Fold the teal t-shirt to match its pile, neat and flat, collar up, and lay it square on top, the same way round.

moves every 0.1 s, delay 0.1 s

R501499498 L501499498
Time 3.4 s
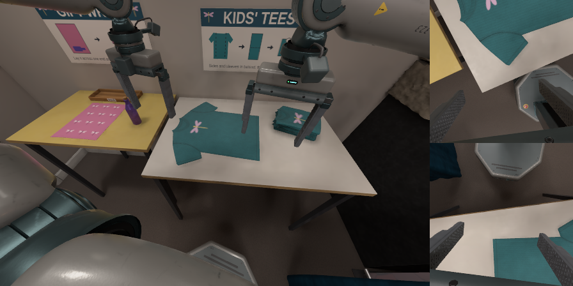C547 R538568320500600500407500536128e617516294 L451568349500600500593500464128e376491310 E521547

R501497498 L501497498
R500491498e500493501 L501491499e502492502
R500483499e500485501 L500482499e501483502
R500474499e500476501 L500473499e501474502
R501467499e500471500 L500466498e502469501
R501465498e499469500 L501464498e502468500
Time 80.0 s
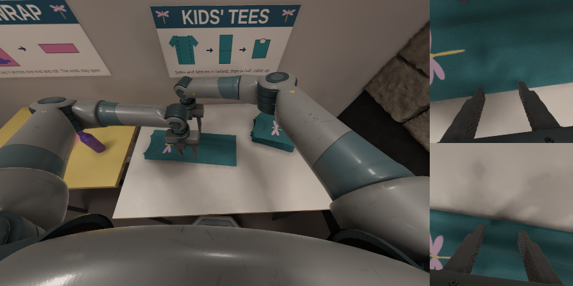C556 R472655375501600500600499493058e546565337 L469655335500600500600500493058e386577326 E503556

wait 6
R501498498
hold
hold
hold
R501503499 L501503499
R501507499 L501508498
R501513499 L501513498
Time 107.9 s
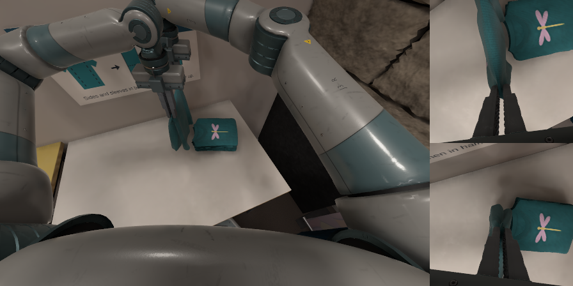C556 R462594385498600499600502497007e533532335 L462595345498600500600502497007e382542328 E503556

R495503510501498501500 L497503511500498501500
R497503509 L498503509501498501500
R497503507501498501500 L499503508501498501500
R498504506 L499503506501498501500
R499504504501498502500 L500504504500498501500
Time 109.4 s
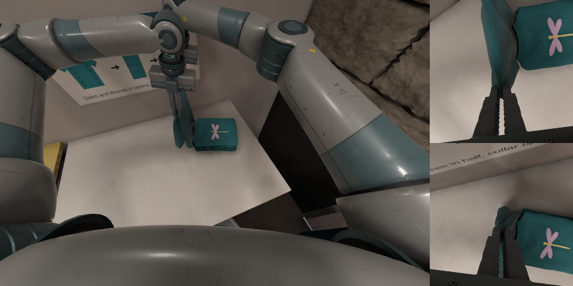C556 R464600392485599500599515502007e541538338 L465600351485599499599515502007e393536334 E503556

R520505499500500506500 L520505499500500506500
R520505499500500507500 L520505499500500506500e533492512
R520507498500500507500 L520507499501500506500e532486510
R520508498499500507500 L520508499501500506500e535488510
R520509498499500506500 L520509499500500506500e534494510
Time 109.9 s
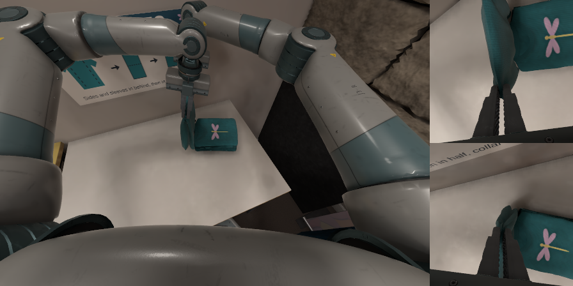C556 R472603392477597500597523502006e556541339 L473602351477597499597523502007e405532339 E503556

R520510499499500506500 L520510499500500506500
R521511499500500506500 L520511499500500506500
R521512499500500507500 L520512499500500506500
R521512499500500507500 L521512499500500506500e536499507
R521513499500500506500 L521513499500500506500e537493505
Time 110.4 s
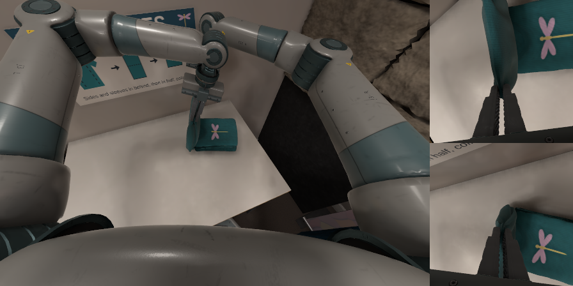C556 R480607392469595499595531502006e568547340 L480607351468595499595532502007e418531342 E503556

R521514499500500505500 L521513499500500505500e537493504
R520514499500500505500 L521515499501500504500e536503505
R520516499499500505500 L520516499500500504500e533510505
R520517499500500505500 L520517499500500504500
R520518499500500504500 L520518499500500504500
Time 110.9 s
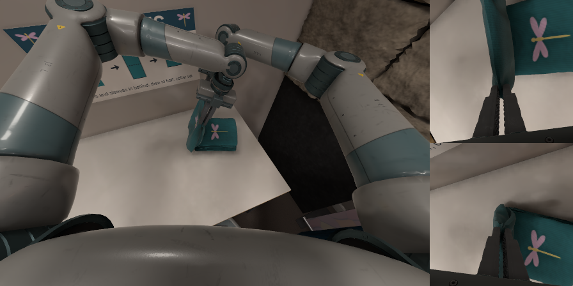C556 R488613392461592499592539502006e580553338 L489613352462592499592538502007e433530345 E503556

R521518499500500504500 L520518499501500504500
R520517499500500504500 L520518499501500504500
R520518499500500504500 L519518499500500504500
R518516499500500504500 L518517500500501504500
R513512499 L514512499
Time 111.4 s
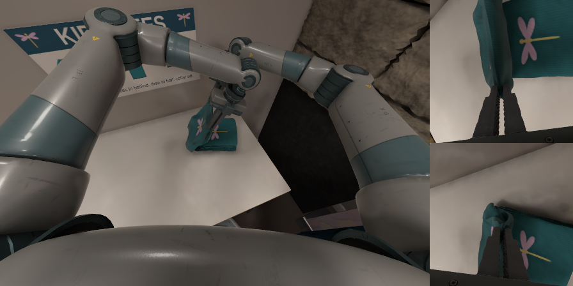C556 R496621392456590499590544502006e589560335 L496621352456590499590544502007e445535346 E503556

hold
R502501499500500501500 L502501499
hold
hold
hold
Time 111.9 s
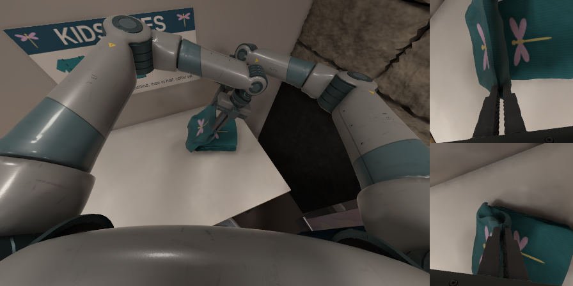C556 R499624392454589499589546502006e592563334 L500624352454589499589546501007e450538345 E503556

hold
hold
R498499499 L498499499
hold
hold
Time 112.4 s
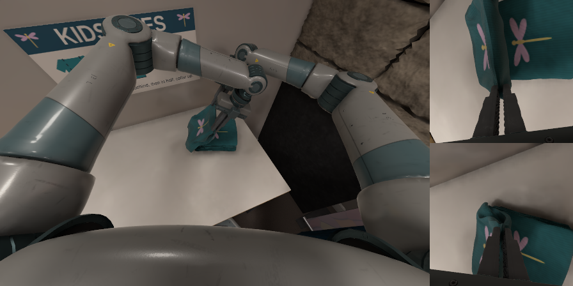C556 R499624392454589499589546502006e592563334 L500624352454589500589546501007e450538345 E503556

hold
hold
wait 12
R505504499500500501500 L505505499500499501500
R511510499500500502500 L511510499500499502500
R517515499 L517515499500500503500
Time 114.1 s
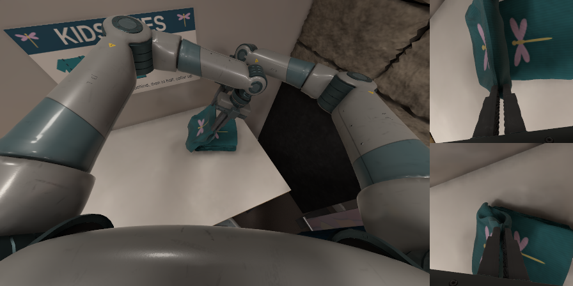C556 R500625392453588499588547502006e593563334 L501625352454589499589546502007e451538346 E503556

R519516499500500503500 L519516499500500503500
R519516499500500503500 L519517499500500503500
R518517499500500503500 L518517499
R518517499500500503500 L518517499500500502500
R518517499500500503500 L518517499500501502500
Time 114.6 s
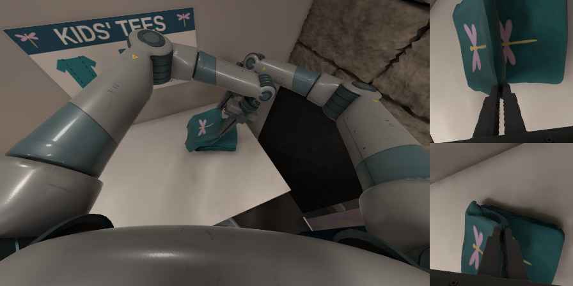C556 R507631392450587499587550502006e598569331 L508631352450587499587550502007e461544344 E503556

R518517499500501503500 L518516500501501503500
R518516500 L518517499501500503500
R518516499500500503500 L518516499501500503500
R518516500 L517516499500500502500e529514491
R517516499500500503500 L517516499500500502500
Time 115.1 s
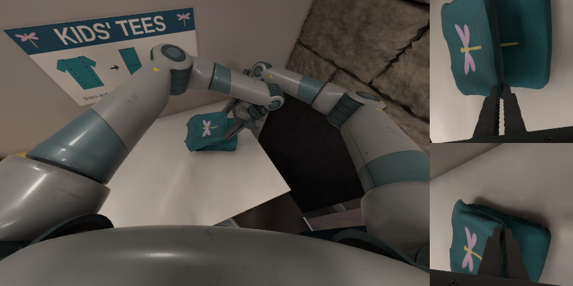C556 R515639393447585499585553501006e603574327 L515639352446584499584554502007e471551342 E503556

R516516499500500503500 L517516500500500502500
R517516499 L517516499500500502500
R517516499500500503500 L517516499500501502500
R516516499 L516516499501501503500
R515515499500500503500 L515515500
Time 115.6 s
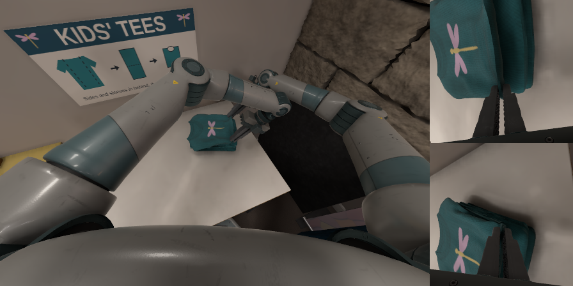C556 R522646393443582499582557502006e607579324 L522646352443582498582557502007e482557338 E503556

R511510499 L511511499501500502500
R507506499
hold
hold
hold
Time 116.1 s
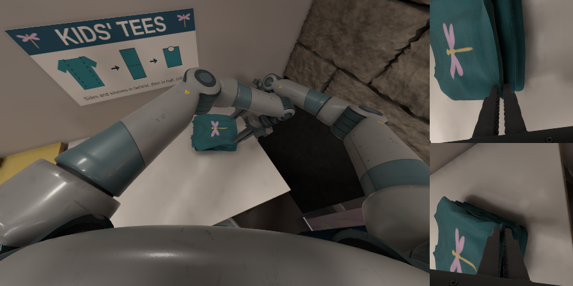C556 R525649393441581499581559502007e609582322 L526649353441581499581559502008e489561334 E503556

hold
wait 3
R498500499500500499517 L498499499500500499516
R496500499 L497498499
R496499499 L497499499
R497499499 L497500499
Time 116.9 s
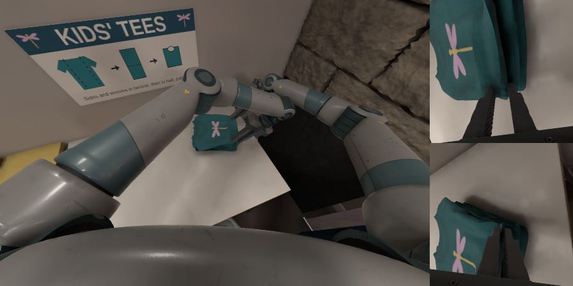C556 R525649393441581499581559501007e609582322 L526648353441581499581559502024e489561334 E503556

R501495498500500498500 L501495499499500498500
R505490498500500496500 L505489499500500497500
R509483499501500494500 L509484499500500494500
R511480499501500491500 L511481499500500491500
R512481499501500487500 L511481499500500488500
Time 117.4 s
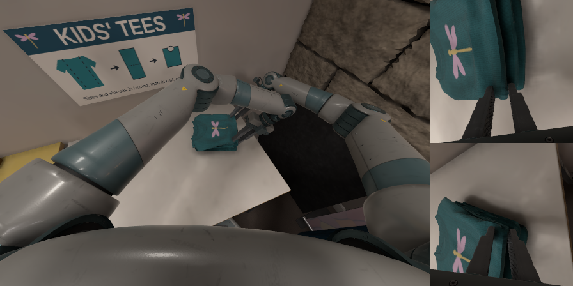C556 R526646393443582499582557501024e610579322 L527646352444583499583556502024e488559335 E503556

R511482499500500485500 L510482500500500486500
R508487499500500488500 L507487499500500488500
hold
hold
R500499499500500499500
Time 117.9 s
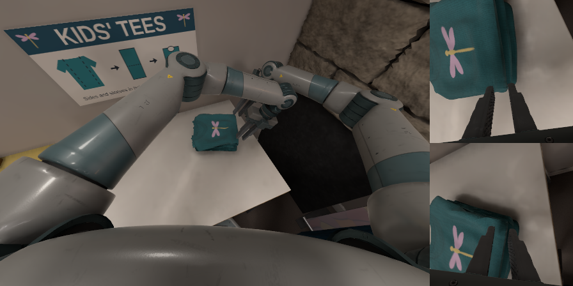C556 R531640393457590499590543502024e610571325 L531640353457590499590543502024e480553339 E503556

hold
hold
hold
hold
R497499499 L497499498
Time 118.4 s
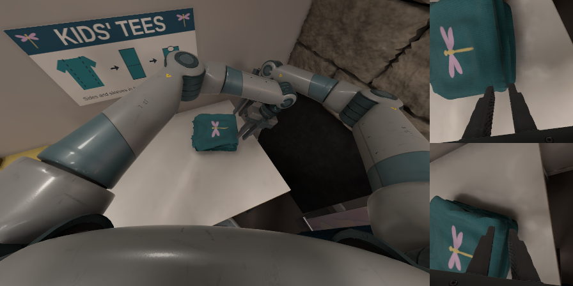C556 R531640393458591499591542502024e610571325 L531640353458591499591542502024e480553339 E503556

hold
hold
hold
hold
R492492497500500497503 L492493500500500497503e487493505
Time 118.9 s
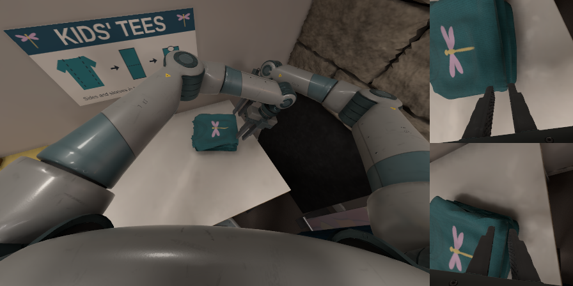C556 R530640393458591499591542502024e609571325 L531640352458591499591542502024e479553339 E503556

R484486495500500495505 L484487501500500495505e474486509
R477481494500500493500 L477482502501500493500
R474480494500500492500 L473480502500500492500
R474483494501500491500 L473483501500500491500
R474484495501500491505 L474484501500500491505
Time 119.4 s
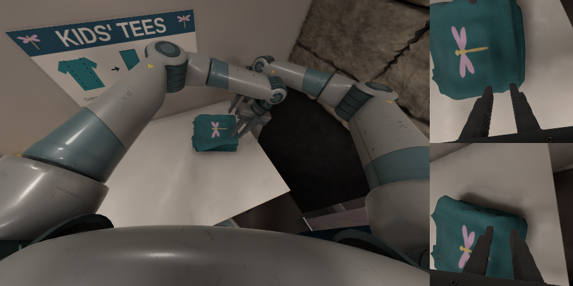C556 R524637392465594499593535502029e605567328 L524637353465594500594535502029e469549343 E503556

R474486495500500491500 L474485501500500491500
R473487495500500492500 L473487501500499492500
R472490494500500492500 L472490501500499492500
R472493495500500492504 L471494501500500492504
R472496495500500491500 L471497501500500492500
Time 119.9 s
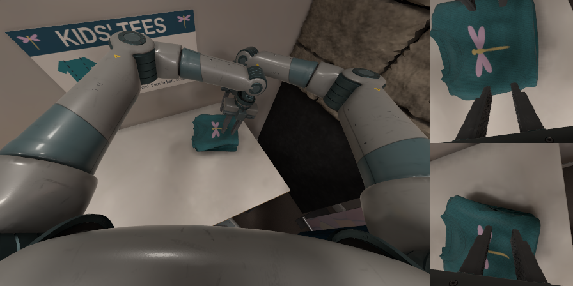C556 R513632390476597500597524501038e595561333 L514631354476597500597524502038e450545346 E503556

R471498496500500491500 L471498501500500491500
R470499496501499490500 L471499501500500491500e451501497
R470500496501500490504e455494510 L470500501500500491504e450502497
R470500496501500490500 L470500500500500491500e451504494
R470499496500500491500 L470500500500500491500e450504492
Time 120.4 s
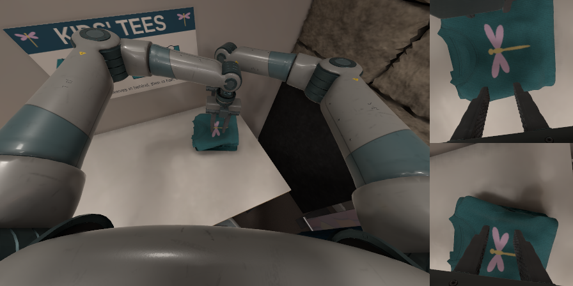C556 R502630389489599500599511502042e580556338 L503630355489599500599511502042e430543346 E503556

R470501495500500491500 L469501500500500491500
R469503495500500491504 L468503500500500491504
R469503496501500490500 L468502501500500490500
R468503496501500491500 L468504500500500490500
R468504495501500491500 L468505500500500491500
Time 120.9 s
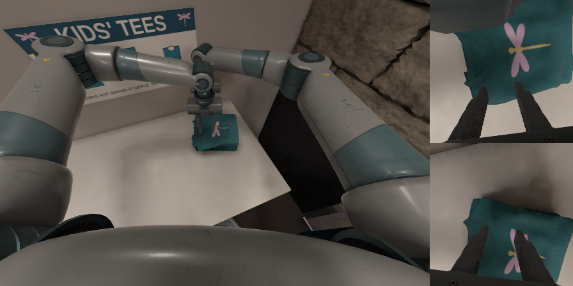C556 R490631388502600500600498502046e561554340 L490631355502600500600498502046e409545341 E503556

R468505496501500491504 L468506500500500491504
R468507496501500490500 L468507500500500491500
R469508496501500491500 L469508500500500491500
R477506496 L477507500
R488503497500500497500
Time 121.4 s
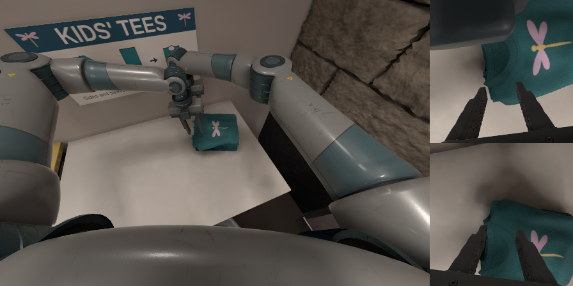C556 R477634386515599500599485502050e538555337 L477634356515599500599485502050e389551333 E503556

hold
R502499498 L502499499500500500500
R502499498
hold
hold
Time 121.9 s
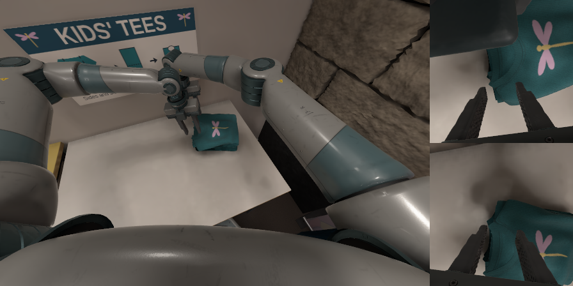C556 R475635386516599500599484502050e531555335 L475634356517599500599483502050e385552330 E503556

hold
R503499498 L502499499
L503499499
hold
hold
